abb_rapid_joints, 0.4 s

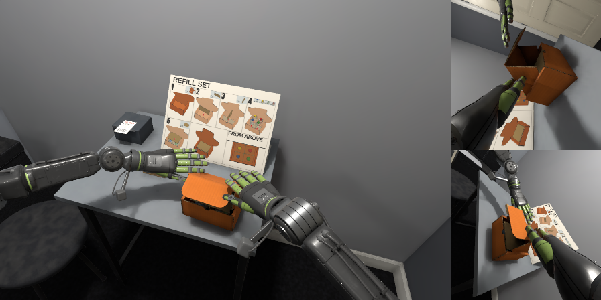R joints 78 66 -68 121 73 -53 5, 487 -191 951, 32 0 -95, 62 75 21, 30, tips 56 104 74, 27 143 97, 4 154 102, -18 144 98, -40 123 85. L joints 75 41 -84 85 107 -21 -66, 625 76 876, 60 -24 -76, -10 93 -36, 29, tips 56 -104 74, 27 -143 97, 4 -153 102, -18 -145 97, -40 -123 85. Torso joints 326. Base. Camera 76 -218 1506, 73 19 -65, 28 -96 3
T_ROB_R: MoveAbsJ [77.6,65.9,-68.2,121.3,72.6,-53.4,5.0], vmax, fine, tool0;
T_ROB_R: g_MoveTo 29.6;
T_ROB_R: Set_thumb [56.0,103.9,74.3];
T_ROB_R: Set_index [26.7,143.3,96.8];
T_ROB_R: Set_middle [4.3,153.6,101.8];
T_ROB_R: Set_ring [-18.1,144.4,97.7];
T_ROB_R: Set_little [-40.3,122.5,85.2];
T_ROB_L: MoveAbsJ [75.5,41.0,-84.0,85.1,107.1,-21.0,-65.6], vmax, fine, tool0;
T_ROB_L: g_MoveTo 29.0;
T_ROB_L: Set_thumb [55.5,-104.0,74.2];
T_ROB_L: Set_index [26.7,-142.6,97.2];
T_ROB_L: Set_middle [4.4,-153.5,101.7];
T_ROB_L: Set_ring [-17.7,-144.8,97.3];
T_ROB_L: Set_little [-39.5,-123.4,84.9];
Set_torso [326.2];
Set_base [0.0,0.0,0.0];

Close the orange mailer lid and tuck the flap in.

T_ROB_R: MoveAbsJ [84.8,58.0,-68.3,128.4,71.0,-72.8,32.0], vmax, fine, tool0;
T_ROB_R: g_MoveTo 29.1;
T_ROB_R: Set_thumb [56.0,104.2,74.4];
T_ROB_R: Set_index [26.6,143.3,96.9];
T_ROB_R: Set_middle [3.9,153.1,102.4];
T_ROB_R: Set_ring [-17.5,143.6,98.2];
T_ROB_L: MoveAbsJ [75.7,41.1,-84.0,85.3,106.9,-21.1,-65.6], vmax, fine, tool0;
T_ROB_L: g_MoveTo 29.2;
T_ROB_L: Set_thumb [54.9,-103.9,74.3];
T_ROB_L: Set_index [28.7,-143.6,96.2];
T_ROB_L: Set_middle [4.8,-153.5,102.4];
T_ROB_L: Set_ring [-17.8,-145.3,97.4];
T_ROB_L: Set_little [-39.7,-124.5,84.1];
Set_torso [324.9];
Set_base [-0.1,-0.1,0.0];
